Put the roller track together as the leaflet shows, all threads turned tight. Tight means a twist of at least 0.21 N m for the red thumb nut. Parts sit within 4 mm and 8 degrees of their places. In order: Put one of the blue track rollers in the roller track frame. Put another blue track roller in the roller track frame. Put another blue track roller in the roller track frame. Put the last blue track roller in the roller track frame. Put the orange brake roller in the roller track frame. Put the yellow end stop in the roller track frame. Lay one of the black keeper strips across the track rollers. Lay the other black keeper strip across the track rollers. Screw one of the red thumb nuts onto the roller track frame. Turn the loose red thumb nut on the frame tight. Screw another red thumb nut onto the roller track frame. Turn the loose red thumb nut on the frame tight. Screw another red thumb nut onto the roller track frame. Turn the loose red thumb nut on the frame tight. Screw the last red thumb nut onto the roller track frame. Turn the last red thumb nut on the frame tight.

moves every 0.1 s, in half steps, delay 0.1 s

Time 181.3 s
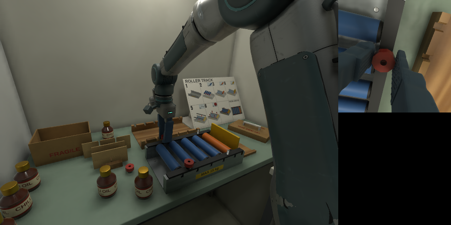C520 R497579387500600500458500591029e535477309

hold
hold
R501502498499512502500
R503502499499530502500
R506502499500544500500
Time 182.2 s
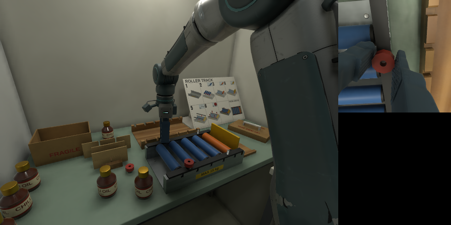C520 R498579387499600500491500600029e536477309

hold
R504502498500522500500
R508502498500542500500
R508502498500550500500
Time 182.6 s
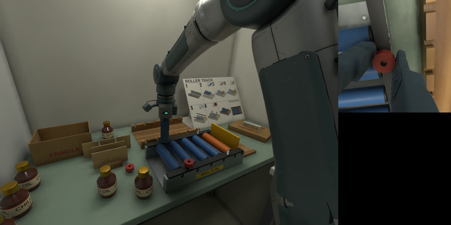C520 R498579387499600500503500600028e536477309

R507500497500548500500
R504500498501530498500
R504500498501512498500
R501500498
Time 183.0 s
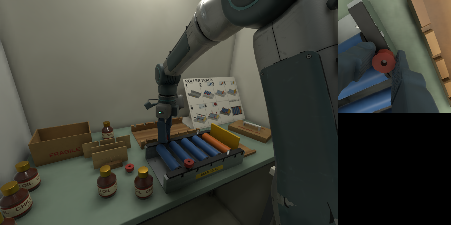C520 R499579387500600500529500596028e536477309

hold
R501500498502502501510
R502500501
R503500502500502500500
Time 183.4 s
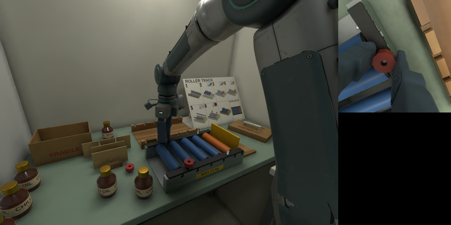C520 R500579387500600500530500596032e536477309

R502502501
hold
hold
hold
R501500498
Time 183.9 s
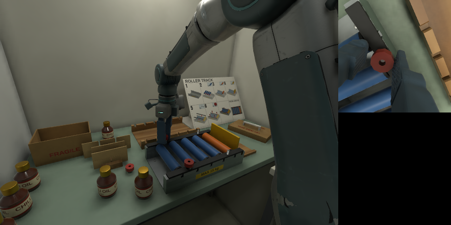C520 R500579388500600500530500595038e536477309

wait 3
R498468499500496500500
R496440500500484500500
R483440501502452501500
R469458504500422500500
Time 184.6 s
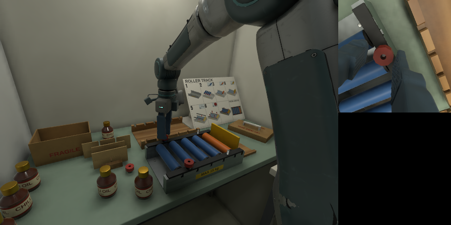C520 R499571388500600500521500598038e537476307

R462480504500404500500
R459498504500396500500
R460504503500394500500
R459504504500396500500
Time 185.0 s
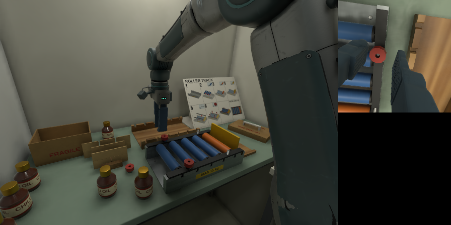C520 R490567389500600500449500586038e533478309

R459504504500396500500
R462506504500396500500
R462504504502396501500
R459504504502394501500
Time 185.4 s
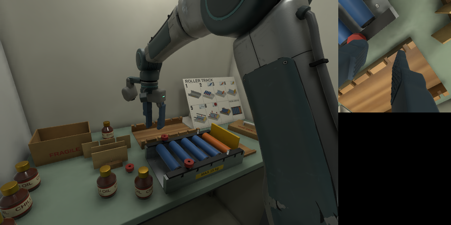C520 R481568390500600500403500524038e528480313

R459504504500394500500
R461504506500396500500
R462504504500396500500
R460504503500396500500
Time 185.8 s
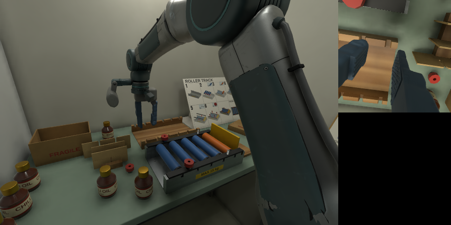C520 R472568392500600500415500447038e523484316

R459504504500396500500
R459504504500394500500
R462504504500394500500
R462504504500396500500
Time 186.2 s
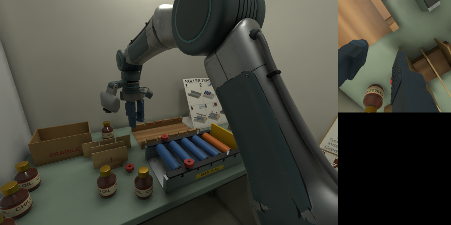C520 R463569393500600500479500402038e518487319

R460504503500396500500
R459504504500396500500
R461504506500396500500
R461504506502394501500
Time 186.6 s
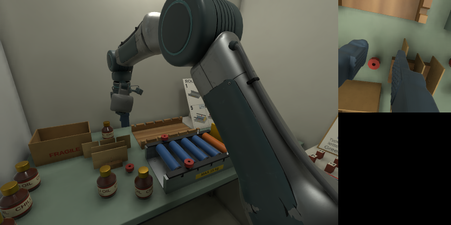C520 R454569394500600499555499416038e512492322

R461504506502394501500
R462508504500398500500
R465528503500404500500
R469548504502416501500
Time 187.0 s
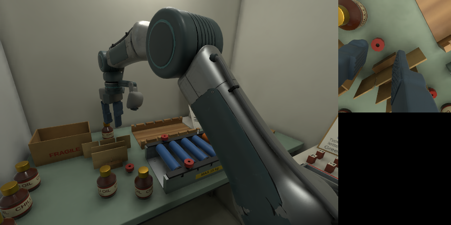C520 R445571396500600499598500480038e507498326

R480564501502446501500
R493566500502476501500
R500542500
R501512498
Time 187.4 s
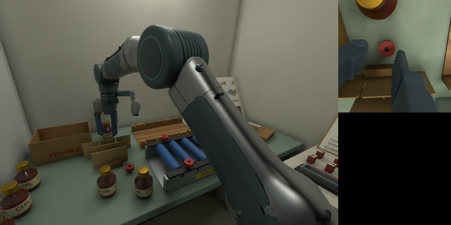C520 R442584396500600499599500515038e504501327

hold
hold
R505514496500510500500
R506526494501516498500
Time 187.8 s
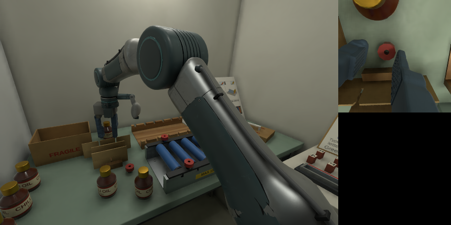C520 R442585396499600500599501514038e504501327

R505532496501512498500
R502532497500506500500
R502530497
R501528498
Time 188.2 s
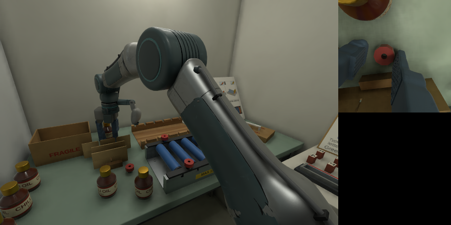C520 R442591395500600500600500506038e503502328

R501518498
R498506499
hold
hold
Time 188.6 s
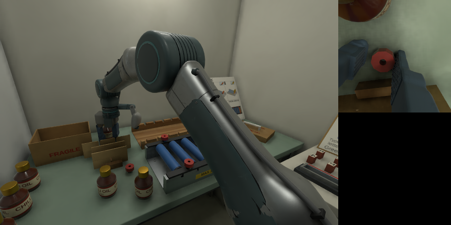C520 R442594395500600500600500506038e503503328

R501500498500500500480
hold
hold
hold
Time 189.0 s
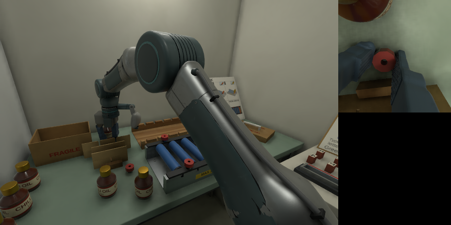C520 R442594395500600500600500506027e503503328

hold
hold
R503470499
R506436499500502500500
R517418499500508500500
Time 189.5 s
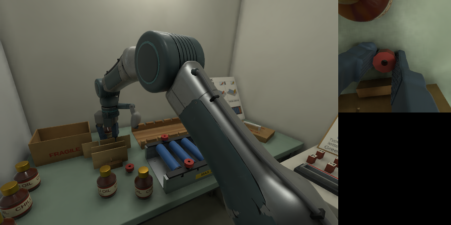C520 R442590395500600500600500505027e504501327

R528422501500514500500
R551428502500524500500
R574442503500534500500
R593464503500542500500
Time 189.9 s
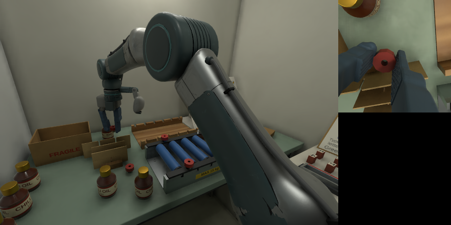C520 R450573396500600500600500491027e512493323

R605484503498548499500
R609494504498552499500
R609498504498552499500
R609498504498552499500
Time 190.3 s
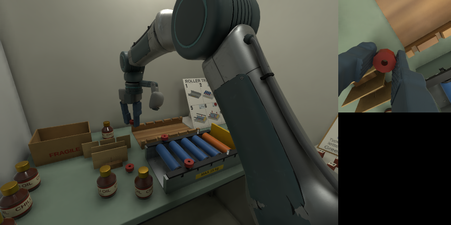C520 R473570397500600500589500455027e524485319

R609498504499552497500
R609496504501550498500
R608498503501550498500
R609498504498552499500
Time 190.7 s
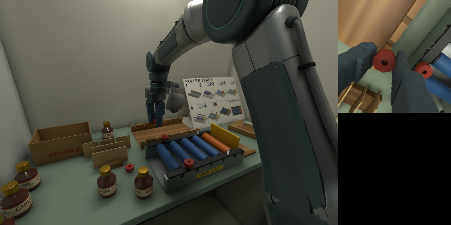C520 R496569398500600499565500424027e535480314

R609498504498552499500
R608500503498550499500
R603504502501548498500
R586514503501540498500
